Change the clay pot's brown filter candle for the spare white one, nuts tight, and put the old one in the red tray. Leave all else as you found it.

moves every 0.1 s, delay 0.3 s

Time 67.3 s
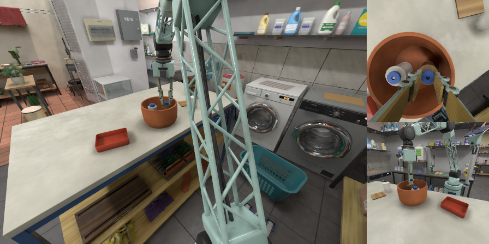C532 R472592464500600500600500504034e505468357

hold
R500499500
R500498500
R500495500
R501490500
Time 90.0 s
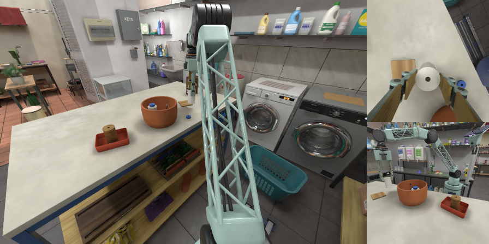C532 R515591508500600501516501401060e524494392

R469464469
R468468468
R467474466
R465481464
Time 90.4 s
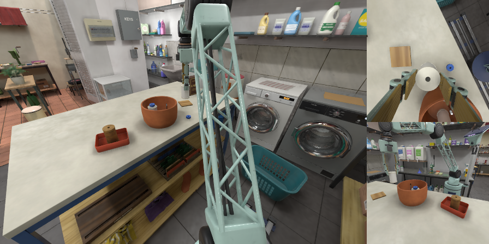C532 R503575495501600502516501401060e518482378

R463489463
R462496462
R465504464
R471509470
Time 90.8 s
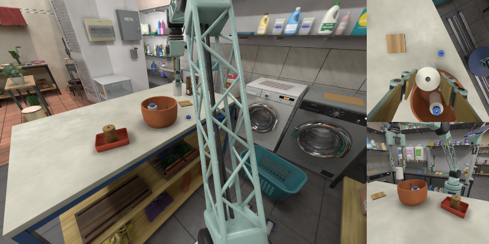C532 R488565480501600502516502401060e512472365

R479513478
R487514486
R494513494
R498509499
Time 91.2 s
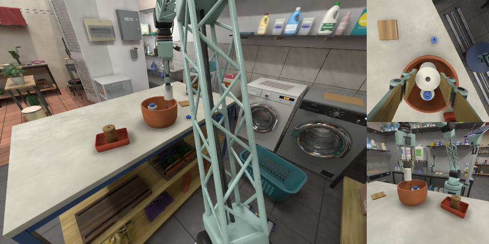C532 R475568466501600501516501401060e507466354

hold
hold
hold
hold
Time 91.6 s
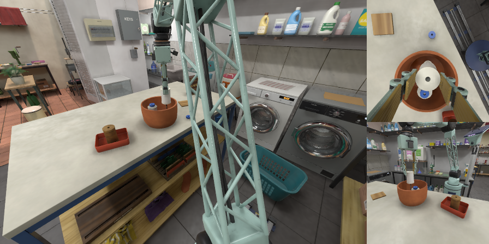C532 R472573464500600500516500401060e506465352

R500501500
R501503500
R501505501
R500505501
R500505500
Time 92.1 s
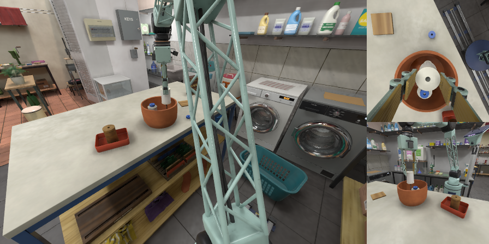C532 R472573464500600500516500401060e506465353

R500505500
R500504500
hold
hold
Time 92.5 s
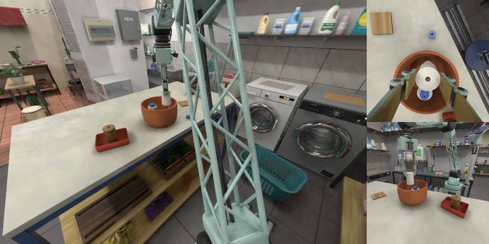C532 R473575464500600500516500401060e506466353

hold
hold
R500505500
R500511500
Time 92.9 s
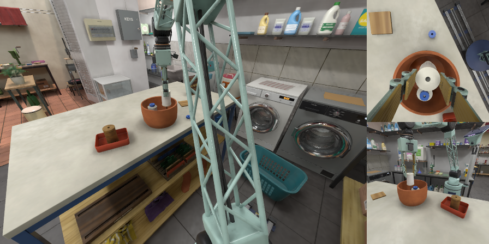C532 R473576464500600500516500401060e506466353

R500520500
R500527500
R500532500
R500534500
R500531500
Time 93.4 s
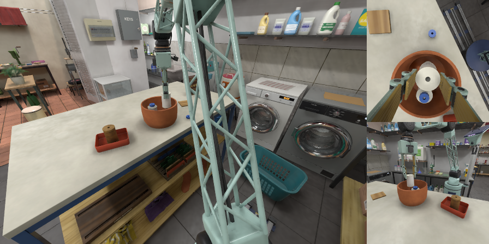C532 R473581464500600500516500401060e506466355

R500528500
R500521499
R500515500
R500508500
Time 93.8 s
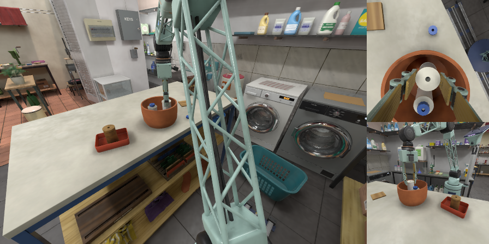C532 R473595464500600500516500401060e505469358

R500505500
hold
hold
R500500500
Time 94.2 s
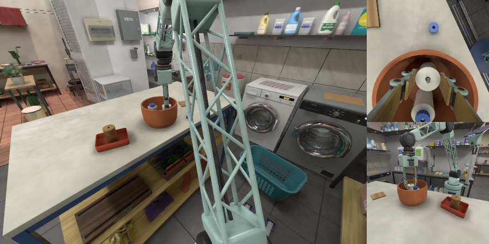C532 R473602464500600500516500401060e504470360

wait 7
R500500500500500500522
hold
hold
hold
hold
hold
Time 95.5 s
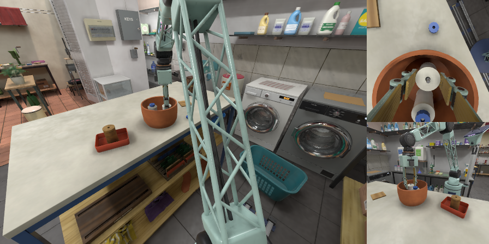C532 R473602464500600500516500401061e504470360

R500499500
R500495500
R500489500
R501477500
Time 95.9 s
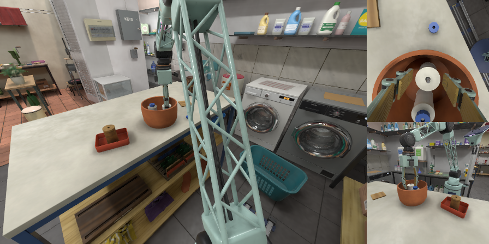C532 R473602464500600500516500401082e504470360

R503467500500498500477
R511463501500495500500
R520467503499491500500
R533478506499487500500
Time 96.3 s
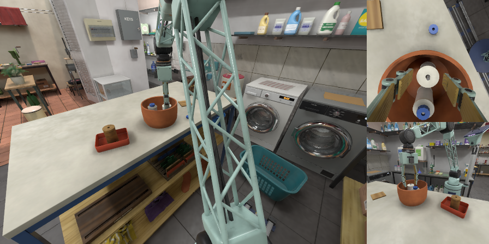C532 R473595464500600500517500401082e505469358

R543489508499484500500
R549500509500482500500
R548508508500482500500
R541520506500482499500
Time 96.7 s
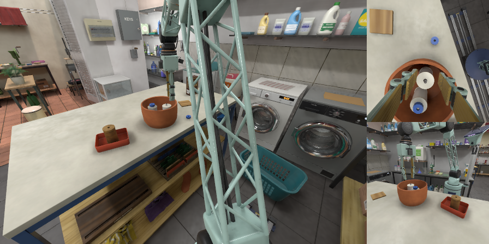C532 R483583465500600500531500405059e509466355

R533531506500481499500
R524543504500481498500
R518548503501483498500
R512546502501485499500
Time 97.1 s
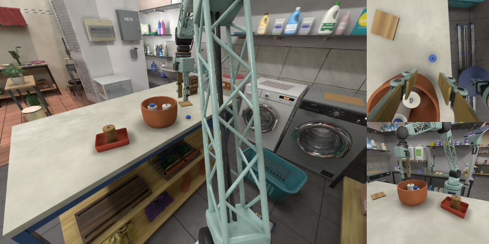C532 R502588469499600500556500417059e518466357

R510539501501488499500
R507528501501492499500
R503517499501496499500
R501507500
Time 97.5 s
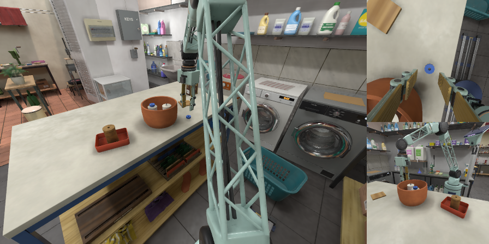C532 R509607470499600499574500433059e521471364

hold
R500500500500500500500
hold
hold
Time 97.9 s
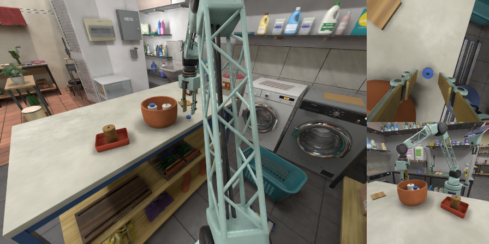C532 R510613470500600500578500437059e521472367

R500502500
R500506500
R500512500
R500516500
R500517500
R500516500
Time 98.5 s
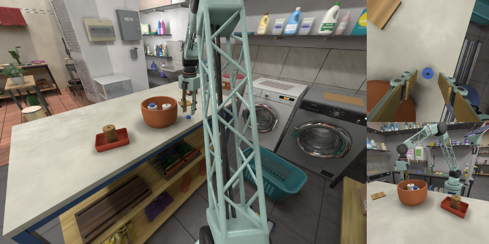C532 R510614470500600500578500437059e521473368

R500513500
R500509500
hold
hold
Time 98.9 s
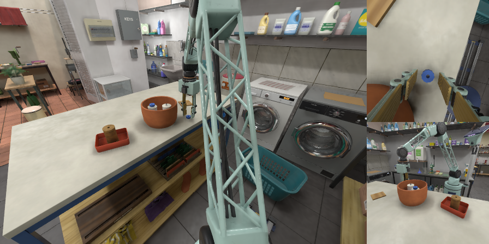C532 R510621470500600500578500437059e521475370

hold
R500500500500500500466
hold
hold
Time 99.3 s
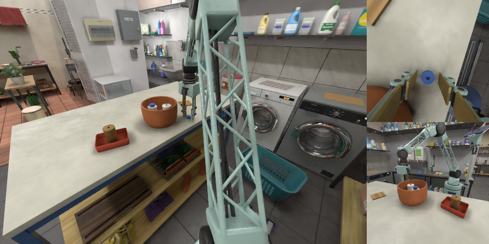C532 R510623470500600500578500437059e521476371

hold
hold
hold
hold
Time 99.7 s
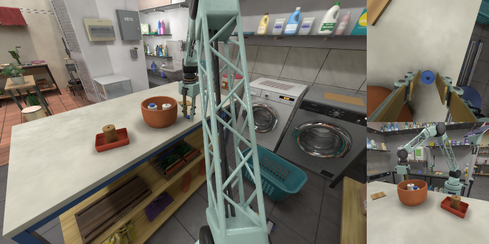C532 R510624470500600500578500437039e521476371

hold
R500497500
R500491500
R499480500500498500500
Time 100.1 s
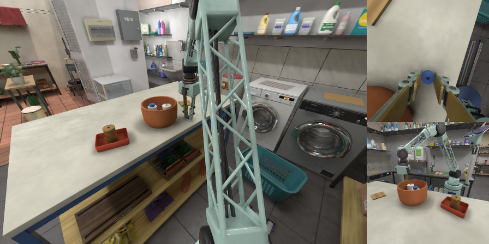C532 R510624470500600500578500437034e521476371

R497468500500494500500
R495456499500490500500
R494448499500487500500
R491446498499484500500
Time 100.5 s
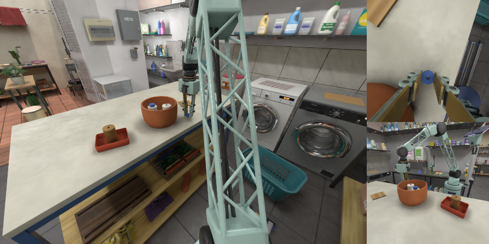C532 R510618470500600500579500439034e521474369

R488447498499482500500
R481453497499481500500
R472462496499481500500
R461476494499481500500
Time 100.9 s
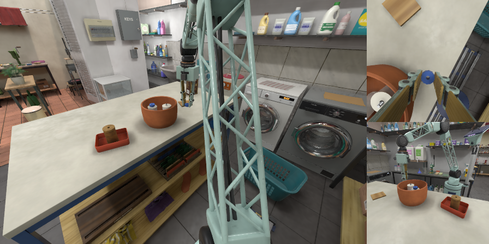C532 R507596470500600501590500457034e520468361

R452489493499481500500
R448498491499481500500
R450506492500482501500
R460511494500485501500
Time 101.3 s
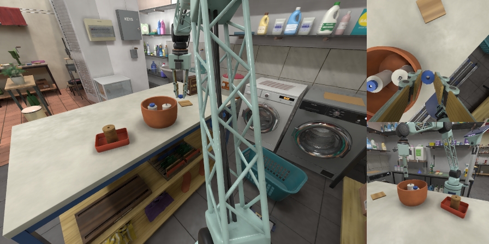C532 R494582467500600500599500483034e516465356

R472515496500489502500
R484516498499493502500
R495514499
R500509500
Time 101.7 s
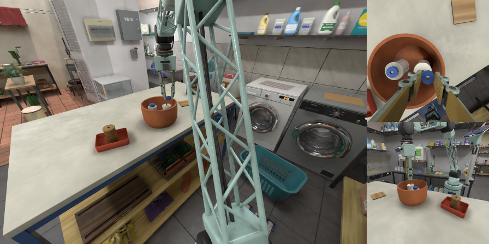C532 R475584464502600500600498507034e507466355

R501503500501500501500
R500500499
hold
hold
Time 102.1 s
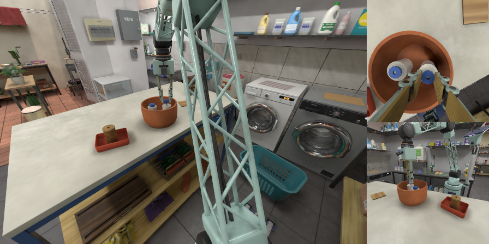C532 R472589464500600500599500512034e505468357

R500501501
R500503501499499500500
R500505500
R500506500
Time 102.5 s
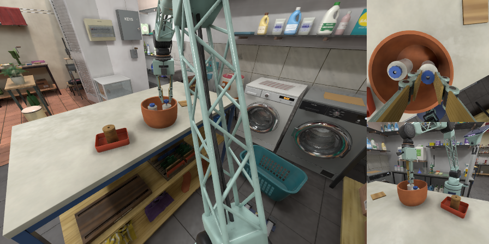C532 R472589464500600500599500512034e505467356

R500506499
R500505500
R500505500
R500505500
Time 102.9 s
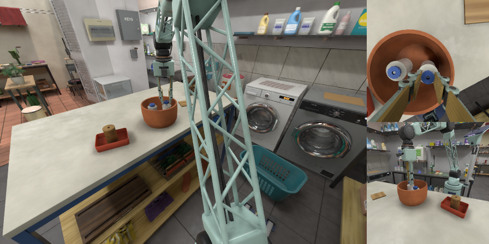C532 R472591464500600499599500513034e505468357

R500506500
R500500500
hold
hold
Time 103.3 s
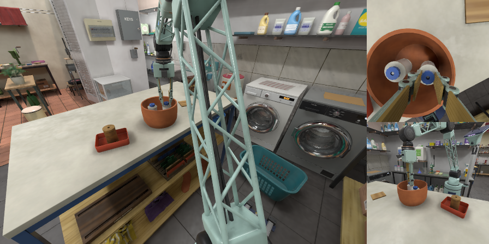C532 R472593464500600500599500513034e505468358

hold
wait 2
R500500500500517500500
R500500500500534500500
R500500500500541500500
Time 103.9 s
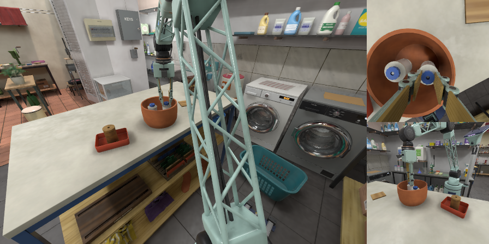C532 R473593464500600500599500513034e505468358

R500500500500541500500
R500500500500541500500
R500500500500540500500
R500500500500540500500
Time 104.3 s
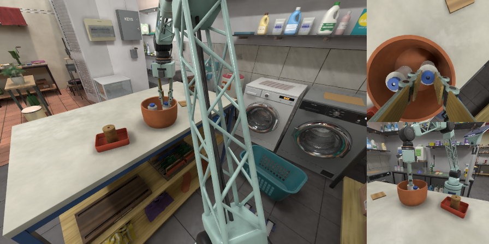C532 R473593464500600500596500474034e505468358

R500500500500541500500
R500500500500542500500
R500500500500541500500
R500500500500541500500
